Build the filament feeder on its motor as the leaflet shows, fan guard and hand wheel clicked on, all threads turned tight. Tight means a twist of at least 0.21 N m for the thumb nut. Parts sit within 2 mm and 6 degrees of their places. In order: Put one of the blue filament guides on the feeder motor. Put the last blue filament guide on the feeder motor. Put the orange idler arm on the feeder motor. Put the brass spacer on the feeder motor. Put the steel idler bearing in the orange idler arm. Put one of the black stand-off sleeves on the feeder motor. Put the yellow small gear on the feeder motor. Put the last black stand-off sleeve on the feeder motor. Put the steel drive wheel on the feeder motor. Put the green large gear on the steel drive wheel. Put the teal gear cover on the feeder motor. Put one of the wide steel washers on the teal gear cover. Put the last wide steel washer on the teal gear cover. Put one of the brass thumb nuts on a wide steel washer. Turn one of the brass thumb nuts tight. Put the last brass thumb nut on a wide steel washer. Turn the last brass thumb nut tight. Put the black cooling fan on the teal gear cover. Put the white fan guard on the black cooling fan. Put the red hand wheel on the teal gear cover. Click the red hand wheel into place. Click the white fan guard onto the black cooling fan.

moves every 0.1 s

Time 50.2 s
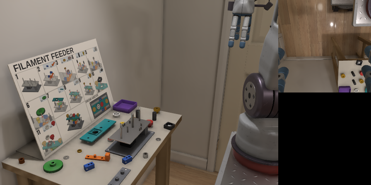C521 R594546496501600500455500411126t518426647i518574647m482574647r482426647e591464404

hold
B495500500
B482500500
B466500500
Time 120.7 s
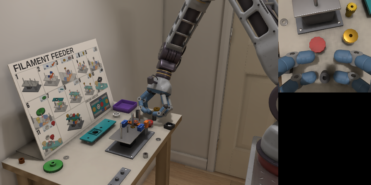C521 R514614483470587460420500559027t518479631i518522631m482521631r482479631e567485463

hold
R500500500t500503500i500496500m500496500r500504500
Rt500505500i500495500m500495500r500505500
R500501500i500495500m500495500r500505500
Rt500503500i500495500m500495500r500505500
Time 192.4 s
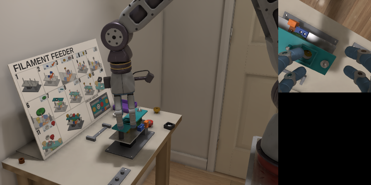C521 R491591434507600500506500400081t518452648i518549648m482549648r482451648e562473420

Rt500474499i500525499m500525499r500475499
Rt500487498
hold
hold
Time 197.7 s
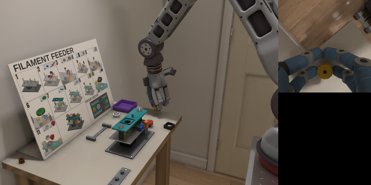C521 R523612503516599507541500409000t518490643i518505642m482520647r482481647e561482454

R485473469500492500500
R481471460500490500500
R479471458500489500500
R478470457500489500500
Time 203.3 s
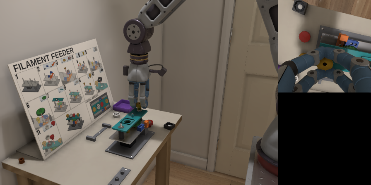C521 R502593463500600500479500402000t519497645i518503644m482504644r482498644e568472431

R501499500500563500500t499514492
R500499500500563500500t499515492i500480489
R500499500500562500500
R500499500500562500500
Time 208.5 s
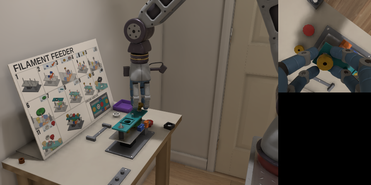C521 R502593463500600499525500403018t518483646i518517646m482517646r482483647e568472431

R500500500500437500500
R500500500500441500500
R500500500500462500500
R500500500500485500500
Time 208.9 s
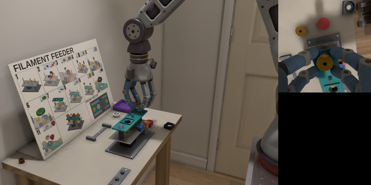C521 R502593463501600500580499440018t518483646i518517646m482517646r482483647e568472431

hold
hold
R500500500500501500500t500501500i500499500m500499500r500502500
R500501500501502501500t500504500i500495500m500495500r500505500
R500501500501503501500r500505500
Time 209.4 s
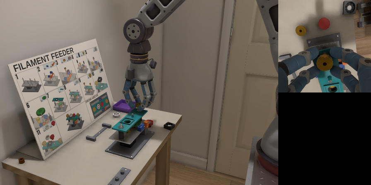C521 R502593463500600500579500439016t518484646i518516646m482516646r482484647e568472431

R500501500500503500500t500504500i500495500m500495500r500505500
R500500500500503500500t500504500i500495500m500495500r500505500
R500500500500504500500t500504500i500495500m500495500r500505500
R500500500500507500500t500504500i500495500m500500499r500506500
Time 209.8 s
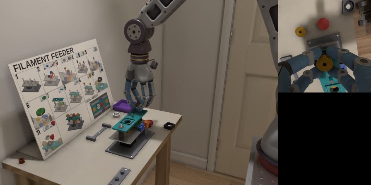C521 R502593463500600500576500435005t518490646i518510647m482511647r482490647e568472431

R500500500500514500500t500504500i500495500m500501499r500501499
R500500500500533500500t500504500i500495500
R500500500500551500500t500504500i500499500
R500500500500560499500t500505498i500491496m500491497r500511496
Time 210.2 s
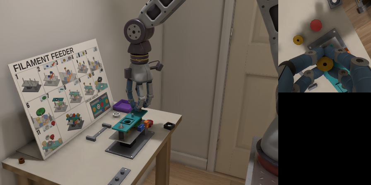C521 R502593463500600500552500414000t518493647i518506647m482512646r482491646e568472431

R500500500500562499500t500511494i500482490m500482492r500520491
R500500500500562500500t500516490i500475485m500476488r500526486
R500499500500563500500t500515491r500522488
R500499500500563500500r500521488
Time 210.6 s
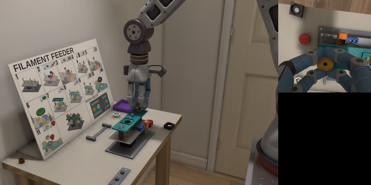C521 R502593463500600500458500409000t519494646i518505646m482508645r482497645e568472431

R500499500500563500500t500515492
R500499500500562500500i500477487
R500499500500562500500
R500499500500563500500
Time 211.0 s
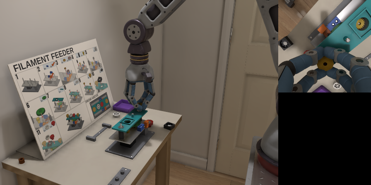C521 R502593463500600500407500465000t519494646i518505646m482508645r482497645e568472431

R500499500500563500500
R500499501500563500500
R500499501500563500500
R500499501500563500500
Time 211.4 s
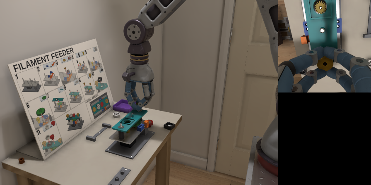C521 R502593463500600500420500559000t519494646i518505646m482508645r482497645e568472431

R500499501500562500500
R500499501500562500500
R500499501500563500500m500482491r500518490
R500499500500563500500r500518490
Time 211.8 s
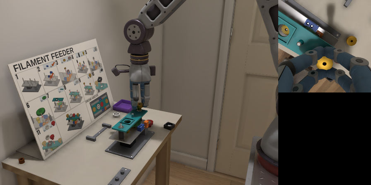C521 R502593463500600500483500599000t519494646i518504646m482506644r482500644e568472431

R500499501500563499500
R500499501500562499500m500481490r500518489
R500499501500562500500
R500499501500563500500
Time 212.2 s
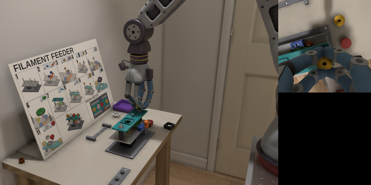C521 R502593463500600500573500568000t519494646i518504646m482506645r482500644e568472431

R500499501500563500500
R500499501500563499500
R500499501501559499500
R500499501501538500500
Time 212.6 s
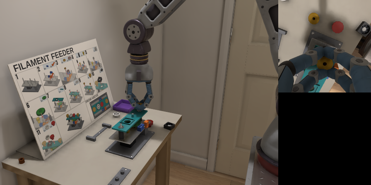C521 R502593463500600500599500487000t519494646i518504646m482506645r482500644e568472431

R501499501500515500500
hold
R501499501500500500500
hold
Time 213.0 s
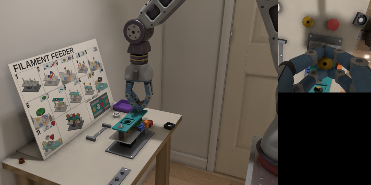C521 R502593463500600500596500474000t519494646i518504646m482506645r482500644e568472431

hold
R501499501500498500500t499512495i500484491m500485493r500512494
R501499501500495500500t500503499i500496498m500496499r500501499
R501499501500488500500t500498501i500504501m500503501r500494502
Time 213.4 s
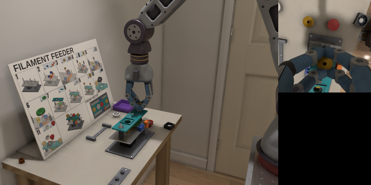C521 R502593463499600500597501476000t519493646i518505646m482506645r482500644e568472431

R500499501500479500500t500497500i500505500m500505501r500493501
R500499501500463500500t500497500i500504500r500494501
R500500501500447500500t500497500i500503500m500504501r500495501
R501500501500439500500t500496500i500504500m500504500r500494501
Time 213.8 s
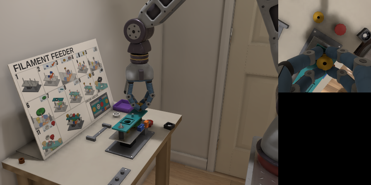C521 R502593463500600500597500523004t519490647i518510646m482511646r482492646e568472431

R501501501500437500500t500493500i500507500m500509500r500491500
R501501500500437500500m500508500r500491500
R500500500500437501500m500505500
R500500500500437501500m500500501r500498500
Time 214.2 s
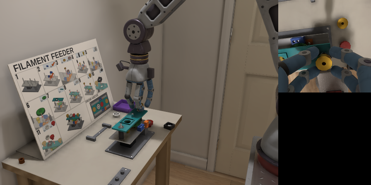C521 R502593463500600500544500590017t519483647i518516646m482518646r482482646e568472431

R500500500500438500500t499500500r500501500
R500500500500438500500
R500500500500438500500m500499500
R500500500500438501500
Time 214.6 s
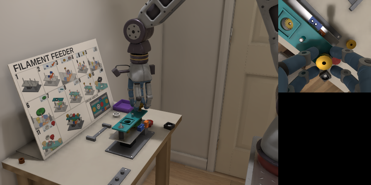C521 R502593463500600500459500591018t518483647i518517647m482517647r482483646e568472431

R500500499500437500500
R500500500500437500500
R500500500500438500500
R500500500500438500500
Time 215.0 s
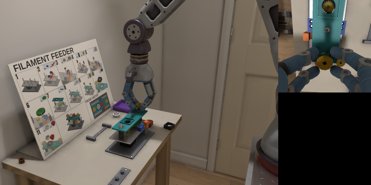C521 R502593463500600500403500526018t518483647i518517647m482517647r482483646e568472431

R500500500500438500500
R500500500499438500500
R500500500499438500500
R500500500500437500500
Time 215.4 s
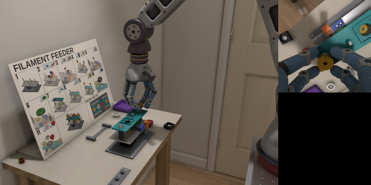C521 R502593463500600500418500442018t518483647i518517647m482517647r482483646e568472431

R500500500500437501500
R500500500500438501500
R500500500500438500500
R500500500500438500500
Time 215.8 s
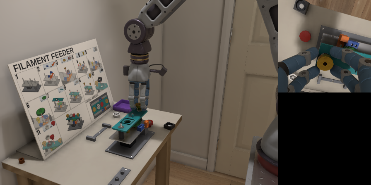C521 R502593463500600500493500400018t518483647i518517647m482517647r482483646e568472431

R500500500500438500500
R500500500500438501500
R500500500500441500500
R500500500500462500500
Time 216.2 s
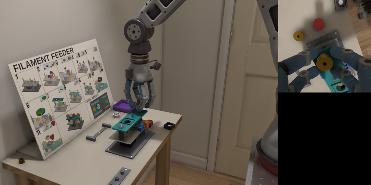C521 R502593463500600500564500423018t518483647i518517647m482517647r482483646e568472431

R500500500500485500500
R500500500
R500500500500500500500
Rt500502500i500498500m500497500
R500500500500501500500t500505500i500495500m500494500r500504501
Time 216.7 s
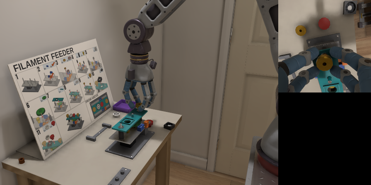C521 R502593463500600500580500440016t518484647i518516647m482516647r482483646e568472431

R500500500500502500500
R500501500500503500500t500505500i500495500m500494500r500504500
R500501500500503500500t500505500i500495500m500494500r500506500
R499500500500503500500t500505500i500495500m500497500r500506500
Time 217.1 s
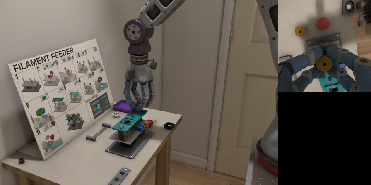C521 R502593463500600500578500437004t518491647i518510647m482510647r482489647e568472431

R500500500500504500500t500505500i500495500m500500499
R500500500500507500500t500505500i500495500r500506500
R500500500500514500500t500504498i500494497m500491497r500507497
R500500500500532500500t500509495i500486493m500482493r500514493
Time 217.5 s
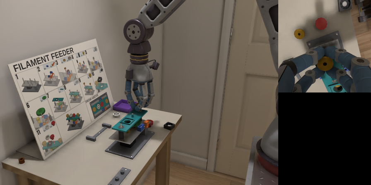C521 R502593463500600500570500429000t518494647i518507647m482509646r482493647e568472431

R500500500500551500500t500513493i500482490m500478491r500518490
R500500500500560500500i500484492
R500499501500562500500i500486493m500482491r500516492
R500499501500563499500t499512494i500483491m500481490r500517491
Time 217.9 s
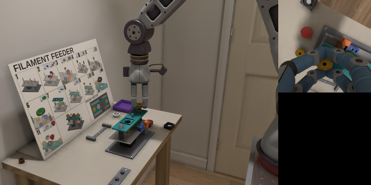C521 R502594463500600500489500401000t519497645i518503645m482504646r482498645e568472431

R500499501500563499500t499510495i500486492m500483491r500514492
R500499500500562499500t499511494i500483491m500480489r500517491
R500499500500562500500t499513493i500481489m500478488r500519489
R500499501500563500500t499514492i500480488m500477486r500520488
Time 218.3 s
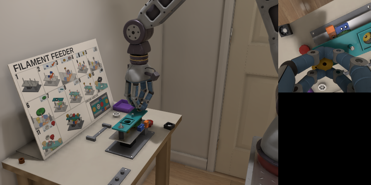C521 R502594463500600500423500436000t519497645i518503645m482504646r482498645e568472431

R500499501500563500500
R500499501500563499500
R500499501500563499500
R500499501500563500500
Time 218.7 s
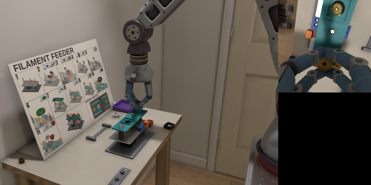C521 R502594463501600500405501530000t519497645i518503645m482503646r482498645e567472431

R500499500500562500500m500477487
R500499500500562500500
R500499501500563499500
R500499501500563500500
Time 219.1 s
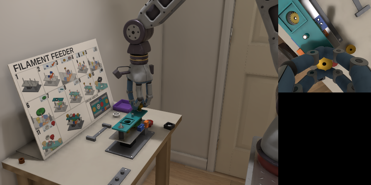C521 R502594463500600499453501588000t519496645i518503645m482503646r482498645e568472431

R500499500500562500500
R500499500501562500500
R500499500500563499500
R500499500500563500500
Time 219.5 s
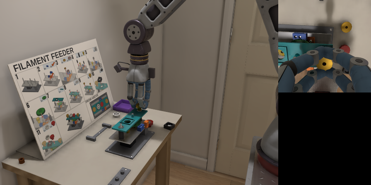C521 R502594463500600500538500593000t519496646i518502644m482504646r482498645e568472431

R500499500500563500500
R500499500500562500500
R500499501500562499500
R500499501500563499500t499513494i500484491m500480489r500517491
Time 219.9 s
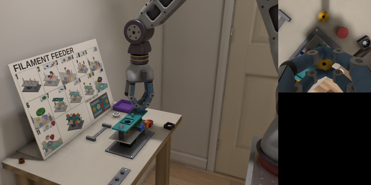C521 R502594463500600500595500530000t519496646i518502644m482503646r482498645e568472431

R499499501500559500500t499515492i500481489m500478487r500519489
R499499501501538500500i500480489m500477486r500520488
R500499501501516500500t499515492
R500499501500503500500
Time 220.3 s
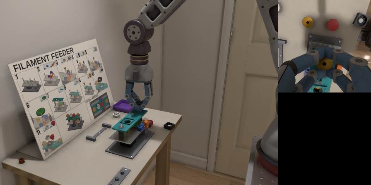C521 R502594463500600500596500474000t519496646i518502645m482504646r482498645e568472431

hold
hold
R500499501500498500500
R500499501500495500500t499508495i500487493m500485491r500512493
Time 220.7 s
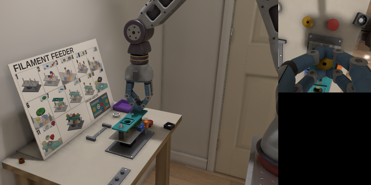C521 R502594463500600500597500475000t520497646i518503645m482503646r482498645e568472431

R500499501500488500500t499496499i500502499m500501498r500497499
R500499501500479500500t499487501i500513502m500512501r500487502
R500499501500463500500t499485502i500515502m500515501r500485502
R500499501500447500500t499487502i500515502m500515502r500486502
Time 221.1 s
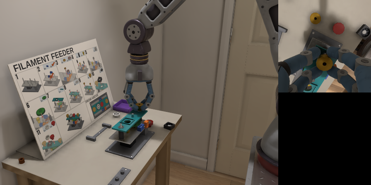C521 R502593463500600500600500503009t519486646i518512646m482511646r482488646e568472431

R500500500500439501500t500496501i500508501m500511501r500493501
R500500500500438501500i500502500m500503500r500498500
R500500500500438500500t500502500i500499500m500499500r500501500
R500500500500437500500m500497500
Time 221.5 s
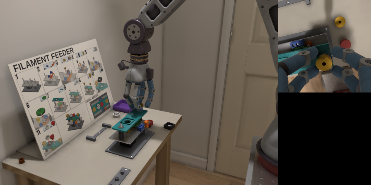C521 R502593463500600500553500585020t518483647i518518647m482519647r482482647e568472431

R500500500500437500500
R500500500500438500500i500499500r500501500
R500500500500438500500
R500500500499438500500
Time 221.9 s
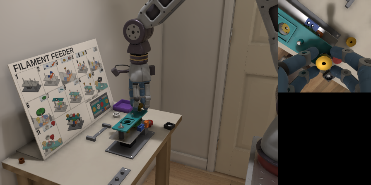C521 R502593463500600500468500595018t518483647i518517647m482517647r482483647e568472431

R500500500499438501500
R500501500500438501500
R501500500500437500500
R500500500500437500500
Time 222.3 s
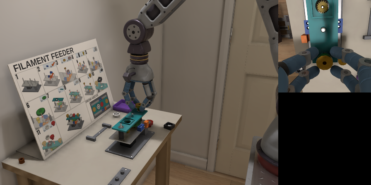C521 R502593463501600500407501536018t518483647i518517647m482517647r482483647e568472431

R500500500500438500500
R500500500500438500500
R500500500500438500500
R500500500500438501500
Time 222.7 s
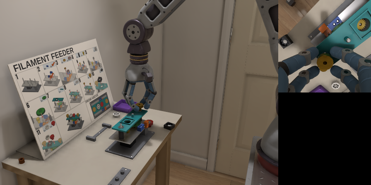C521 R502593463500600500413500451018t518483647i518517647m482517647r482483647e568472431

R500500500500438501500
R500500500500437500500
R500500500500437500500
R500500500500438500500
